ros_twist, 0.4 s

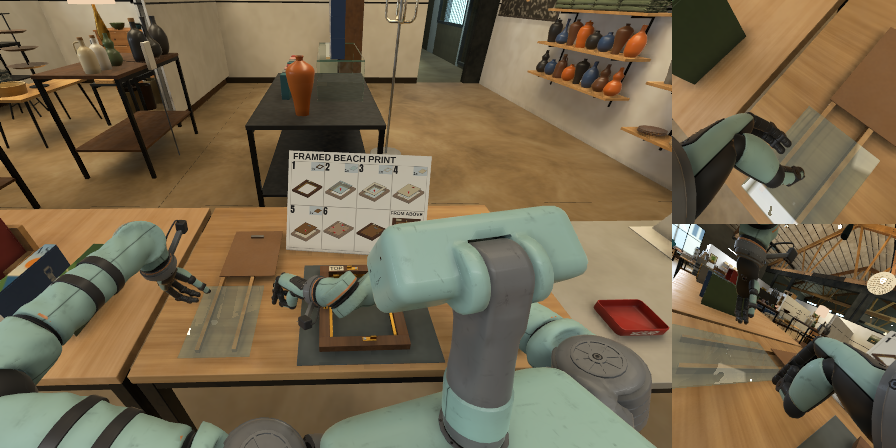R 496 196 60, 20 48 -85, 81 41 42, 0, tips 18 37 68, 14 40 105, 5 37 62. L 541 361 84, -5 -67 -74, -35 -68 64, 30, tips 13 -18 105, 18 -61 105, 4 -61 105. Base. Camera 1 181 632, 78 -20 -59, -25 -97 1

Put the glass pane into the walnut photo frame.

right_twist: {linear: {x: 0.013, y: 0.111, z: -0.055}, angular: {x: 0.05, y: -0.02, z: 0.46}}
right_gripper: {position: 0.000}
right_thumb: {thumb_x: 0.000, thumb_y: 0.000, thumb_z: 0.000}
right_index: {index_x: 0.000, index_y: 0.000, index_z: 0.000}
right_middle: {middle_x: 0.000, middle_y: 0.000, middle_z: 0.000}
left_twist: {linear: {x: 0.023, y: 0.064, z: -0.082}, angular: {x: -0.17, y: 0.13, z: 0.45}}
left_gripper: {position: 0.030}
left_thumb: {thumb_x: 0.000, thumb_y: 0.000, thumb_z: 0.000}
left_index: {index_x: 0.000, index_y: 0.000, index_z: 0.000}
left_middle: {middle_x: 0.000, middle_y: 0.000, middle_z: 0.000}
cmd_vel: {linear: {x: 0.000, y: 0.000}, angular: {z: 0.000}}
